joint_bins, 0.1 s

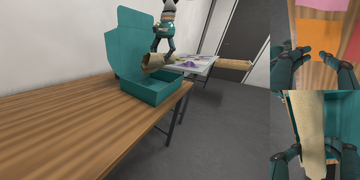R joints 62 98 -56 93 101 -82 14, 419 -511 998, 6 1 -100, 100 -4 6, 43, tips 0 -33 146, 12 27 147, -12 28 147. L joints 94 78 -90 112 -82 75 52, 420 280 949, -1 1 -100, 100 0 -1, 19, tips 0 18 145, 12 -17 147, -12 -17 146. Torso joints 483. Base. Head -46 28. Camera 172 -66 1067, 61 -63 -47, -72 -70 0

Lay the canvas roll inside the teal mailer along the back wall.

126 127 127 128 127 130 128 58 128 128 128 128 128 128 128 128 128 128 128 128 128 128 128 128 37 128 128 128 128 128 128 128 128 128 128 128 128 128 128 128
